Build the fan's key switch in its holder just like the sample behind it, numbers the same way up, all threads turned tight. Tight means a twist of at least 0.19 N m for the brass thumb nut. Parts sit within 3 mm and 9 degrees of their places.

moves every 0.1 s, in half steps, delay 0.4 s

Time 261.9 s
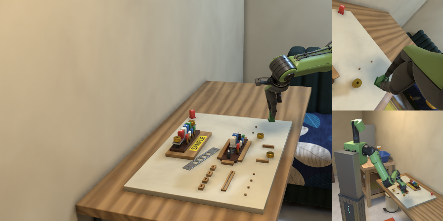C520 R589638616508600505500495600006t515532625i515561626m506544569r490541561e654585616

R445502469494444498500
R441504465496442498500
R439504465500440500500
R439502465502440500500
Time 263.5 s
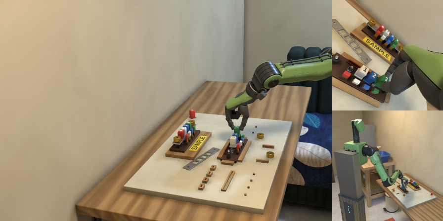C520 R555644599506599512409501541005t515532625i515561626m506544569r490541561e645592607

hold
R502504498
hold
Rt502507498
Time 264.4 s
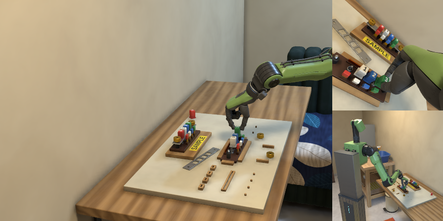C520 R555644599506599512409500541006t514531625i515560626m506544569r490541561e645591608

R500508496500500500500
R500510496
R500510496
R500510496
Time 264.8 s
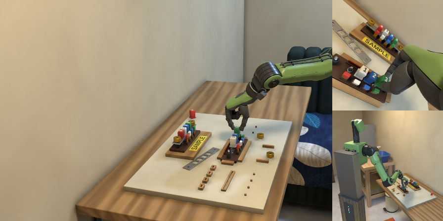C520 R555644599505599510410500543006t515532625i515560626m506544569r490541561e645591607

R500512496500500500500
R500512496
R500512496
R500512496500500500500
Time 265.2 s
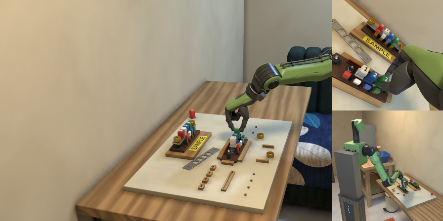C520 R555645599505599510410501543006t515532625i515560626m506544569r490541561e645592607

hold
hold
hold
Rt500503499i500497499
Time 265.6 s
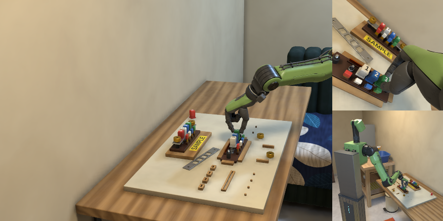C520 R555647599506599509409501542006t515532625i515560626m506544569r490541561e645592606

Rt500501500i500499500
Rt500499500i500501500
Rt500497500i500503500
Rt500496500i499504500
Rt500495500i499506500m500500501r500500501
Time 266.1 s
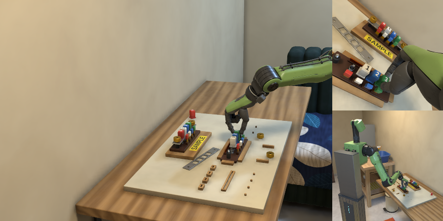C520 R555647599506599509409501542006t515531625i515561626m506544569r490541561e645592606

Rt500498500m500499503r500499503
Ri500502499m500499504r500499504
Rr500499504
Rm500500502
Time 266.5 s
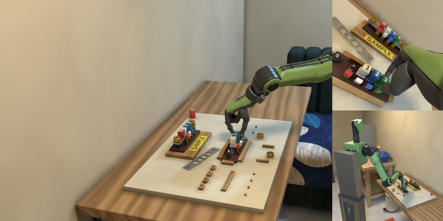C520 R555647599506599509409501542011t515528625i515564626m506544569r490541561e645592606

R500500498m500500502
R500492496
R502478496502500502500
R502464496504498504500
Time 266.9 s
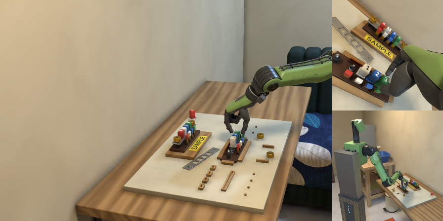C520 R555647599506599509409501542013t515526625i515567625m506543573r490540565e645592606

R502466496504498504500
R500484496
hold
hold
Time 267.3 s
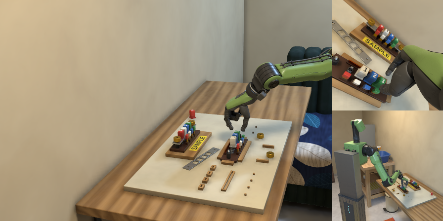C520 R555643599504599510409500542014t515526625i515567625m506543574r490540566e646591607

hold
hold
B500500499
B500500489
B500500472
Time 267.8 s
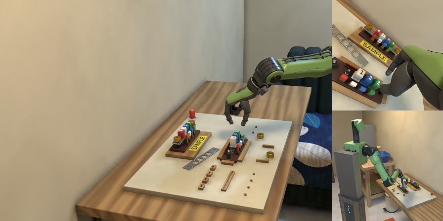C520 R555639599503599512409498542014t515526625i515567625m506543574r490540566e646590610

B500500457
R504504500 B500500454
B500500465
R500504496 B500500484
R495504492
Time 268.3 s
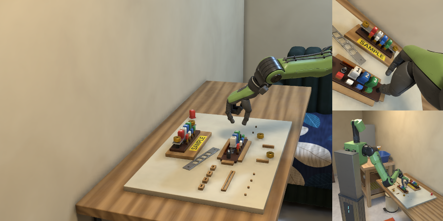C520 R557639603503599512411498545014t515526625i515567625m506543574r490540566e649590611

hold
hold
hold
hold
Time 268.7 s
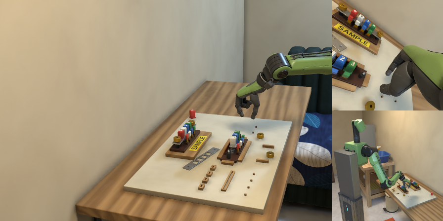C520 R567639615504599511416498554014t515526625i515567625m506543574r490540566e658590613

hold
hold
R476490521506506497500t500497499i500503500
R453472548511512495500
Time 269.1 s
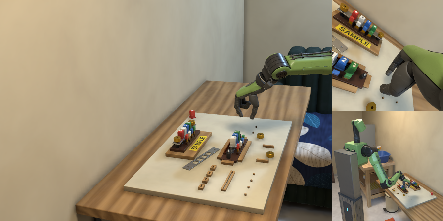C520 R566639614505599511416498553014t515526625i515567625m506543574r490540566e657590613

R441462561511516495500t500498500
R437458568511518495500
R438454572509520493500
R442452571507522493500
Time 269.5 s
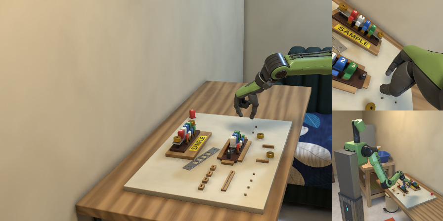C520 R564638616505599513416497555014t515526625i515567625m506543574r490540566e655590613

R444450573504522496500
R444450575502524498500
R444450575498524498500
R446450575496522500500
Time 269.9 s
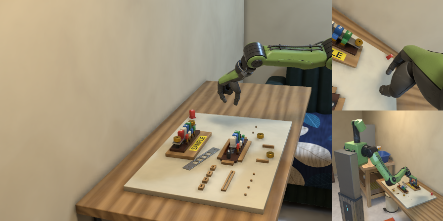C520 R551629631512597519424497565018t514524625i515570625m506543574r490540566e639587614

R446446577494522505500
R448444576491522509500
R450444576489520513500
R454444574490520517500
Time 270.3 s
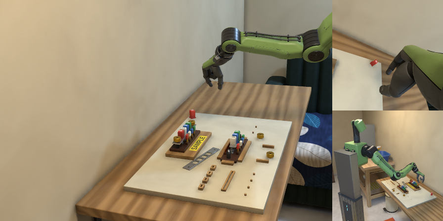C520 R539618647518597516437499577017t514524625i515570625m506543574r490540566e620579615

R460444571488518519500
R467450560490514519500
R482470534493508513500
hold
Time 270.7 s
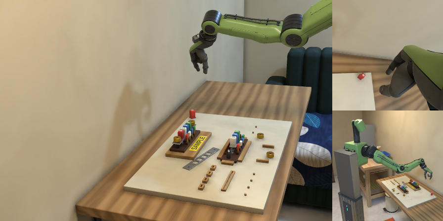C520 R528606663515599507450502587017t514524625i515570625m506543574r490540566e604565615

R498502502
hold
hold
hold
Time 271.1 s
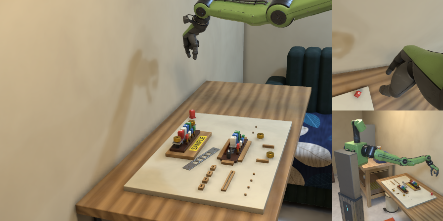C520 R521596674503600498459503591017t514524625i515570625m506543574r490540566e594549617

hold
R500500500
hold
hold
hold
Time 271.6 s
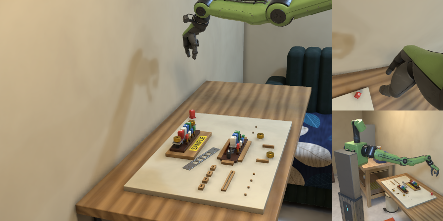C520 R520596675503600498459503591017t514524625i515570625m506543574r490540566e594549617

R500504500
R500512500e500508502
R498524500e500520502
R498534500e500532502
R498542500e500540502
R500552500e500544502
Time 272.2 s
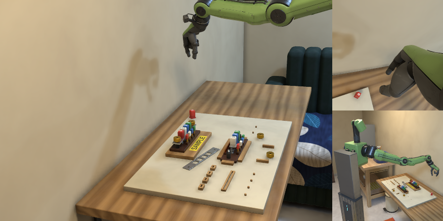C520 R521595675503600498459503591017t514524625i515570625m506543574r490540566e594549617

R500560500e500546500
R498556500e500544500
R498548500e500544502
R498546500e500544502
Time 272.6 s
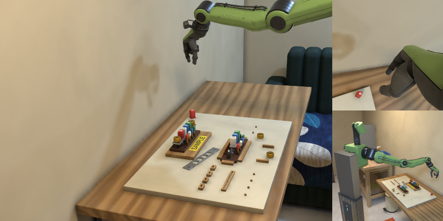C520 R520602675503600498459503591017t514524625i515570625m506543574r490540566e594556617

R500548500e500544502
R500546500e500544502
R498548500e500544502
R498548500e500542502
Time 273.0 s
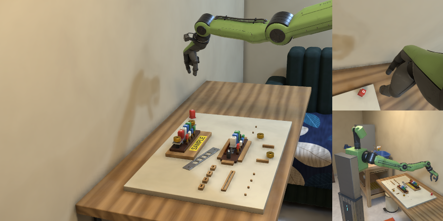C520 R520614675503600498459503591017t514524625i515570625m506543574r490540566e594566617

R498548500e500544502
R500548500e500544502
R500546500e500544502
R498546500e500544502
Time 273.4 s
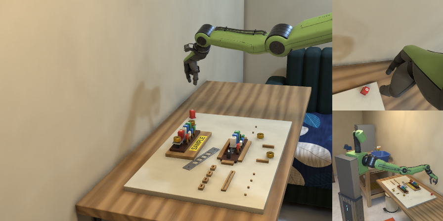C520 R521624675503600498459503591017t514524625i515570625m506543574r490540566e594576617

R498546500e500542502
R500546500e500542502
R500540500e500540502
R498530502e500536502
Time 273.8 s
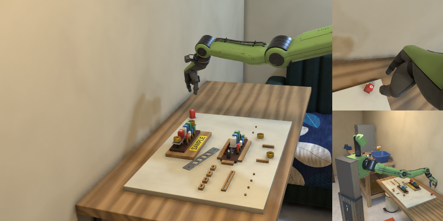C520 R521634675503600498459503591017t514524625i515570625m506543574r490540566e594586617

R498518500
R500508500
hold
hold
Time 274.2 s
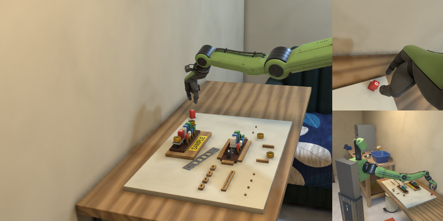C520 R521643675503600498459503591017t514524625i515570625m506543574r490540566e594596617

hold
R498530496502498502500
R495552493504496504500
R497552494504498504500
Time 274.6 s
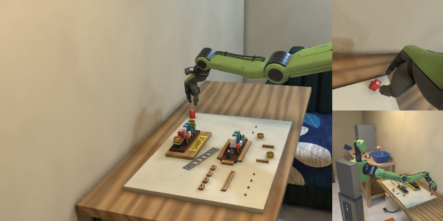C520 R521645675503600498459503591017t514524625i515570625m506543574r490540566e594598617

R498538498
R498522500500500502500
hold
hold
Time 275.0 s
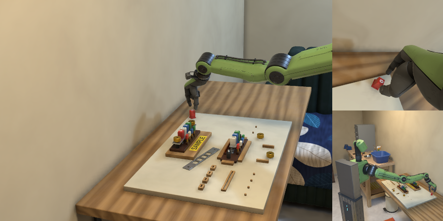C520 R520650674502600500458501591017t514524625i515570625m506543574r490540566e595601616

hold
Rt501506500i500496500
hold
Rt500506500i500496500
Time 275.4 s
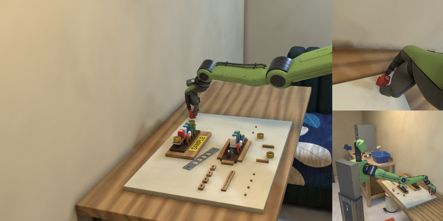C520 R520655674500600500458500591017t514524625i515570625m506543574r490540566e596603616

Rt500505500i500495500
Rt500504500
Rt500505500i500495500
Rt500503500i500497500
Rt500504499i501496499m500500499
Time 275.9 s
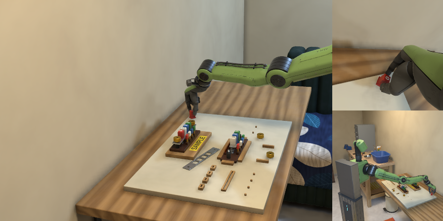C520 R520655674500600500458500591010t515530625i515566625m506543574r490540566e596603616

Rt500504498i501496498m500500497r500501498
Rt500506498i501493498r500500497
R500500500m500500497
R500494500i500494499m500500497r500500497
